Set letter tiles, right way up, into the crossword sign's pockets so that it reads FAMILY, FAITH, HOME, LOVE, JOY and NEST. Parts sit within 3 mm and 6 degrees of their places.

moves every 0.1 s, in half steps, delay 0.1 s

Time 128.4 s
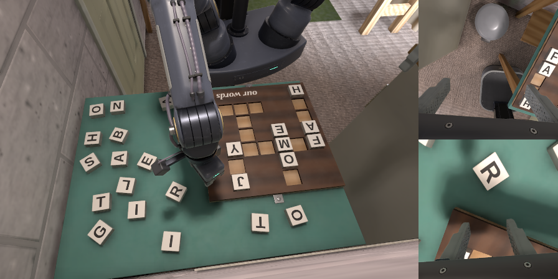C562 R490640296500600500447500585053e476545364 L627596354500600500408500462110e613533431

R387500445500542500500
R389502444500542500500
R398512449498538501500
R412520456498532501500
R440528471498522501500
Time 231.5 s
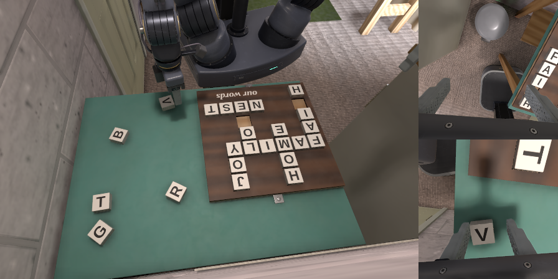C562 R470643365501600500534500406053e464528418 L627596354500600500408500462110e613533430

R481522502
hold
R498500501
hold
hold
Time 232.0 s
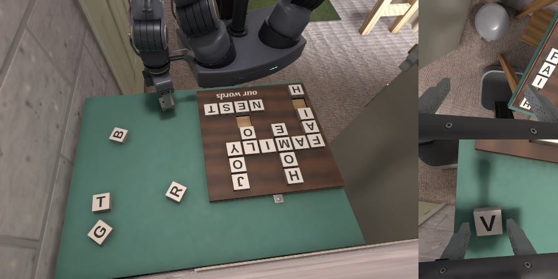C562 R466647365500600500535500406053e465528415 L627596354500600500408500462110e613533431

R500508500499498498500
R501516502
R500520503
R500518503498500501482
R500514503
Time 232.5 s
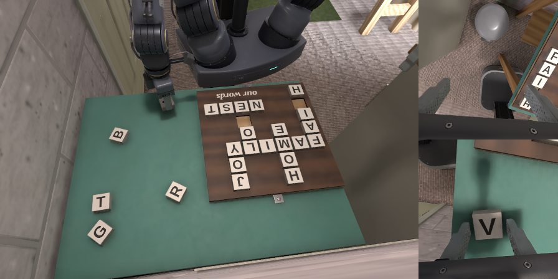C562 R466650365501600500536500407053e465528411 L627596353500600500408500462110e613533430

R500508503
hold
hold
hold
hold
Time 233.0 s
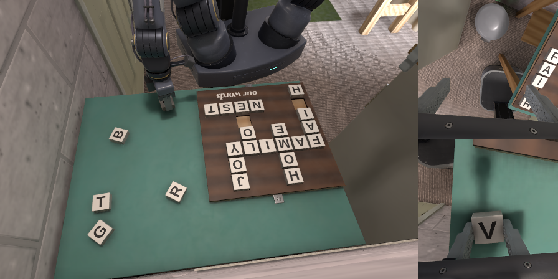C562 R466652365500600500536500407041e465529409 L627596354500600500408500462110e613533431

R500498500500500500492
hold
hold
hold
R500478503
R501458502
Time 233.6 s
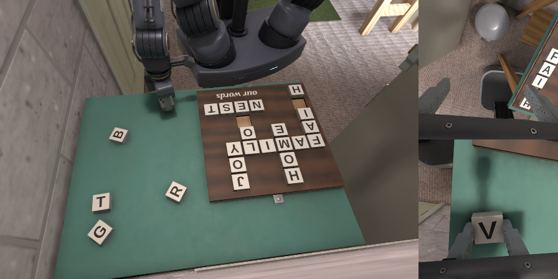C562 R466651365500600500536500407041e465528411 L627596353500600500408500462110e613533431

R512446498500508500500
R525446495500520500500
R547454487500540500500
R567468484502556499500
R580482478502566499500
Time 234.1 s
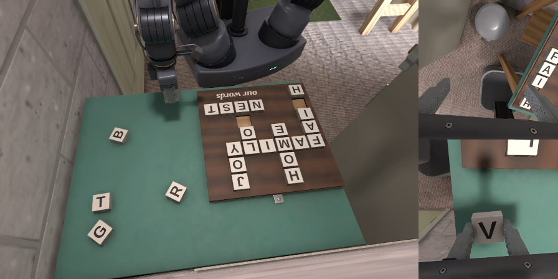C562 R476638362500600500510500401041e464529420 L627596354500600500408500462110e613533430

R580494478500568500500
R582498479500570500500
R582498479499572498500
R583498478499572498500
R582500477499570498500
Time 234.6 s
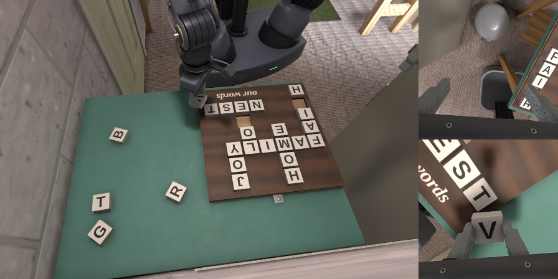C562 R497638356500600500451500413041e465529407 L627596354500600500408500462110e613533431

R583500478500570500500
R583500478500572500500
R582500479499572498500
R580504478499570498500
R574510480499564498500
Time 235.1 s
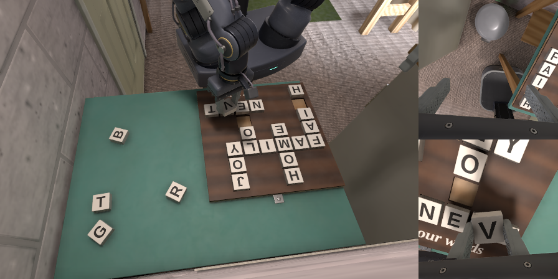C562 R518638350500600500409500458041e472531390 L627596354500600500408500462110e613533431

R564518483500556500500
R544524490499540498500
R522528495499520498500
R507528499499508498500
R501524502
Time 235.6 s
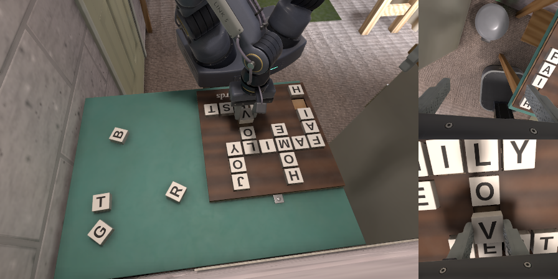C562 R528645346500600500401500487041e480533380 L627596354500600500408500462110e613533431

R500514503
R498504501500500500500
hold
hold
R500502500
R500506500500502500500
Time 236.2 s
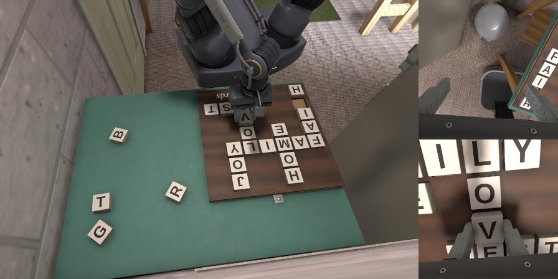C562 R528647346500600500401500488041e481534378 L627596354500600500408500462110e613533431

R500512500
R500514503
hold
hold
hold
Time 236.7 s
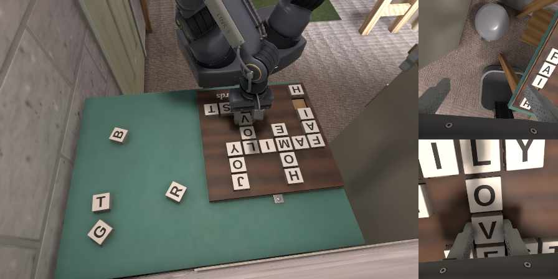C562 R528649346500600500401500488041e483535377 L627596354500600500408500462110e613533431

R498500501500500500512
hold
hold
hold
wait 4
R501480502
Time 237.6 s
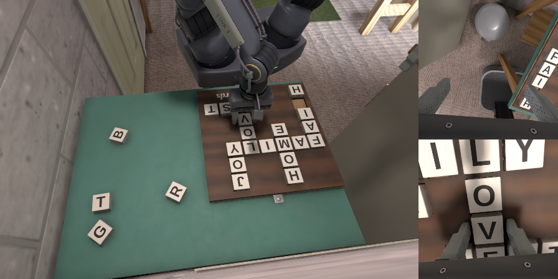C562 R528650346500600500401500488053e483535377 L627596354500600500408500462110e613533431

R497464500
R485460491
R465466480
R436474460500498500500
R409480440
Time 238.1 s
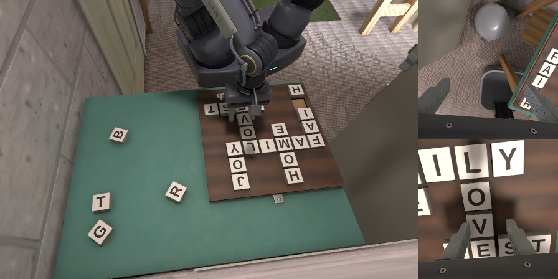C562 R521641342500600500401500488053e476533383 L627596354500600500408500462110e613533431

R393490430500498500500
R389496428500498500500
R387498429500498500500
R385498426
R388500427498498501500
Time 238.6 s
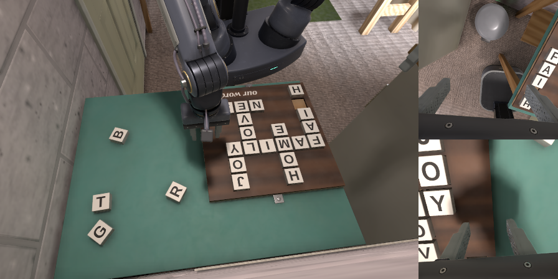C562 R492640323501600500401501486053e469535382 L627596354500600500408500462110e613533431

R392500428498496501500
R388500427
R385498426
R390498430500498500500
R389498428
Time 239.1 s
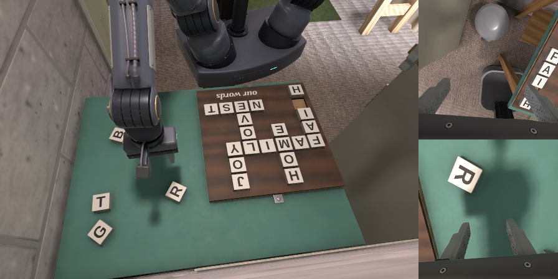C562 R463640304501600500401501484053e464542372 L627596354500600500408500462110e613533431

R391502427498498501500
R393504430498496501500
R401510436
R415518443
R443528462
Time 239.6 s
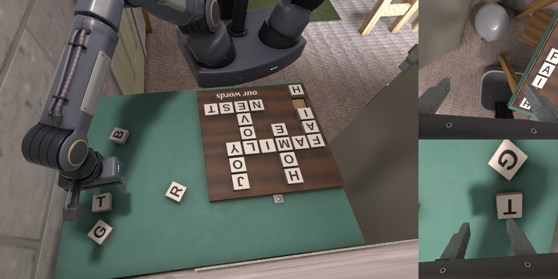C562 R436642287501600501402501482053e457559358 L626596353500600500408500462110e613533431

R468532480
R488520492
hold
hold
hold
hold
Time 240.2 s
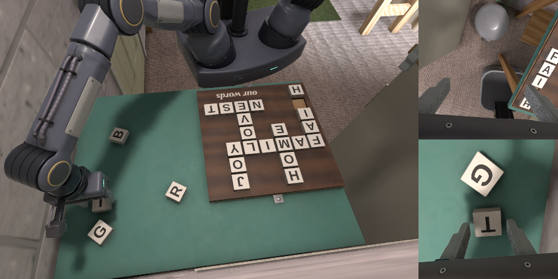C562 R432647283500600500402500482053e455565354 L626596353500600500408500462110e613533431

hold
R503496503
hold
R503496503
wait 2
R501506504
R501514504
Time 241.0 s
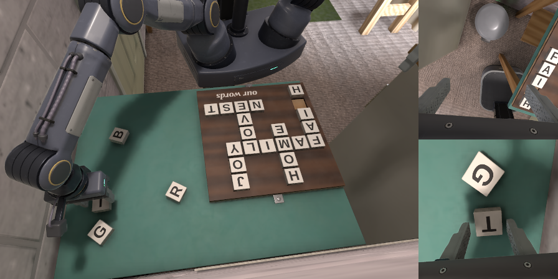C562 R432647284500600500402500482053e455564355 L626596353500600500408500462110e613533431

R500518503
R501518502498500501482
R501512502
R503504503
R500500503500500500500
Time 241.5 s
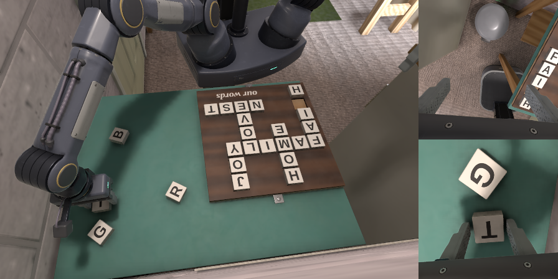C562 R432652284500600500402500482042e455565354 L626596353500600500408500462110e613533431

hold
hold
R501500502500500500492
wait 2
R500478503
R504458505502498499500
R517444512500490500500
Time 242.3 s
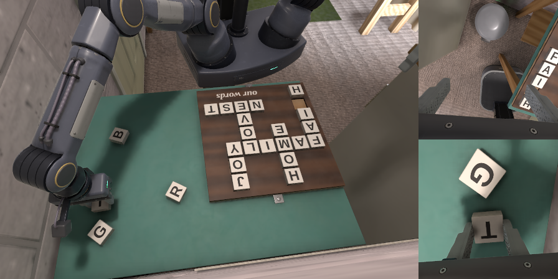C562 R432648284500600500402500482041e455564355 L626596353500600500408500462110e613533431

R536444522500480500500e506458529
R565450537500462500500
R590464556500444500500
R607480564500434500500
R613490568502430499500
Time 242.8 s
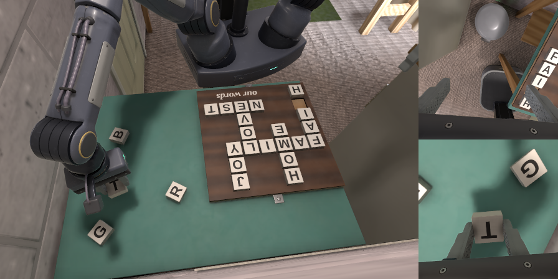C562 R450638294500600500415499447041e459549366 L626596354500600500408500462110e613533431

R614498566502430499500
R614500566502430499500
R613498568500430500500
R612496566500432500500
R612498566502432499500
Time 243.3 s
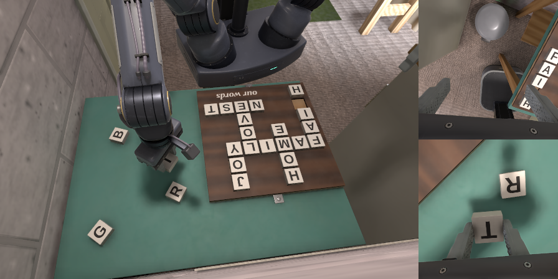C562 R479638310500600500464500407041e464540377 L627596354500600500408500462110e613533431

R612498566502432499500
R612498566502430499500
R607498564500432500500
R609500566500432500500
R612498566502432499500
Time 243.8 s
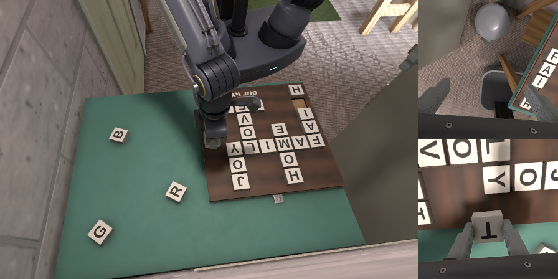C562 R509638327499600500525500403041e468537379 L627596354500600500408500462110e613533431

R614498566502430499500
R612498566502432499500
R610500567499432498500e535514464
R612498566499430498500
R609498563502432499500
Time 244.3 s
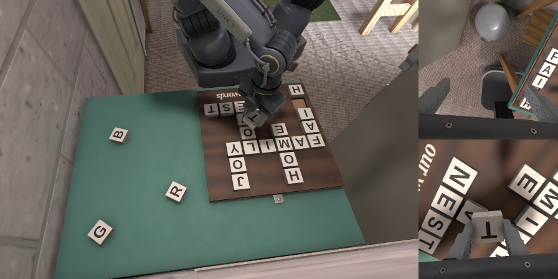C562 R538638343499600500578500437041e477539371 L627596354500600500408500462110e613533431

R612498566502432499500
R612500566500430500500
R607502564499432498500
R601510559500438497500
R586518551502448499500
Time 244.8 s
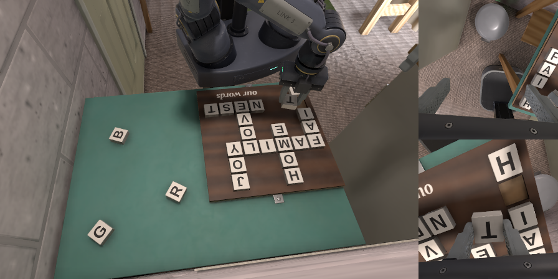C562 R567639359499600500600501493041e497545361 L627596354500600500408500462110e613533431

R558524535500464500500
R531526519499480498500
R510526510
R501524504
R498516501500500500500
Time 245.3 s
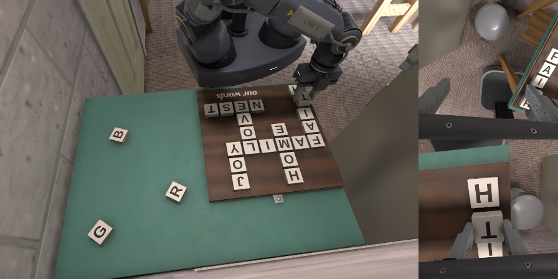C562 R575645365500600500599500512041e507550357 L627596354500600500408500462110e613533431

hold
hold
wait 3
R496500501
R494500499
hold
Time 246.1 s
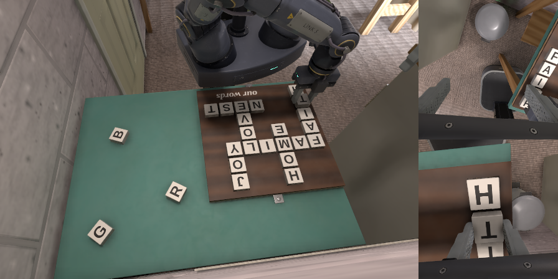C562 R575646364500600500599500512041e507550357 L627596354500600500408500462110e613533431

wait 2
R500502503
R500506503
R500510503
R498512501
R498510501
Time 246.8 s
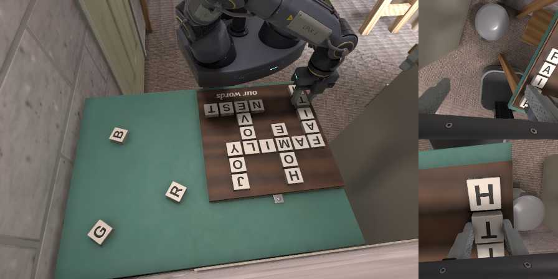C562 R575648364500600500599500512041e508551357 L627596354500600500408500462110e613533431

hold
hold
R498500501500500500512
hold
hold
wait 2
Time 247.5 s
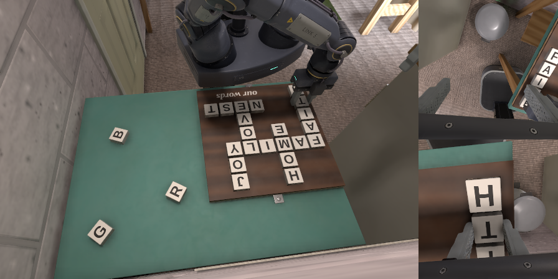C562 R575649364500600500599500512053e508552356 L627596354500600500408500462110e613533431

hold
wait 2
R498480501
R496462501
R486450501499504498500
R473448502499512498540
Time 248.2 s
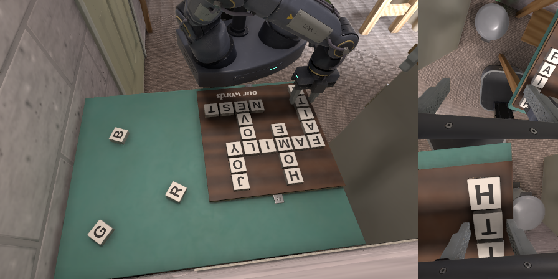C562 R575644364500600500599500512053e505549358 L627596354500600500408500462110e613533431

R449452504500522500540
R426460504500528500540
R410452504500534500540
R406438505500536500534
R409432505501536502500
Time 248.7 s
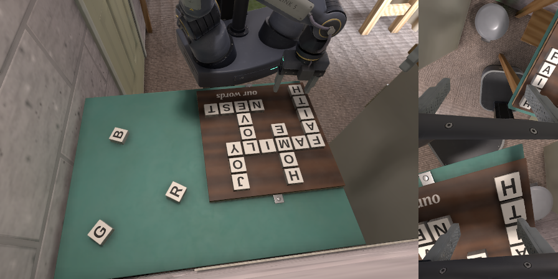C562 R558632365501600499599499488098e485537371 L627596354500600500408500462110e613533431

R411432506501536502500
R417436503501534502500
R429446504500528500500
R450462502500520500500
R471478503501510502500
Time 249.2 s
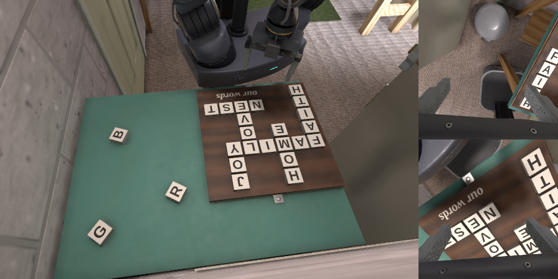C562 R537616366501600499592499460110e468530395 L627596354500600500408500462110e613533431

R488492502501504502500
hold
hold
hold
hold
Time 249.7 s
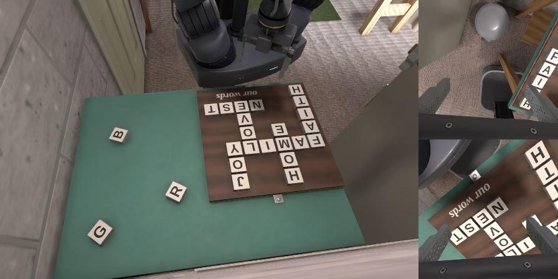C562 R535614366500600500591500458110e468530397 L627596354500600500408500462110e613533431

hold
hold
hold
hold
hold
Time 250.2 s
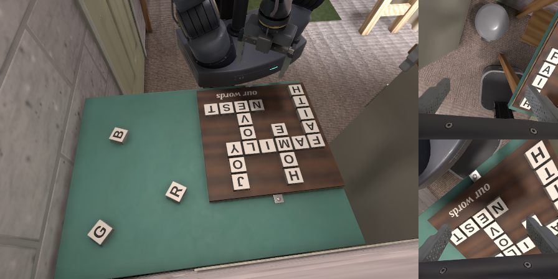C562 R535614366500600500591500458110e468530397 L627596354500600500408500462110e613533431

done
